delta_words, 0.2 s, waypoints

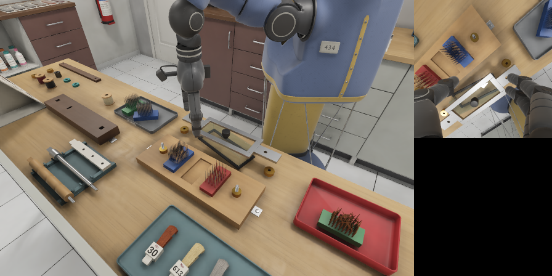R -43 390 541, 1 100 2, -15 -2 99, 101, tips 0 -63 176, 15 61 178, -15 61 178. Base. Camera 512, -1 66 75, 100 1 0

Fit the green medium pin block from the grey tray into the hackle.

R left 25 away 20 tipaway 1 cw 5 open 1t500499500i500501500m500500500 B500500500
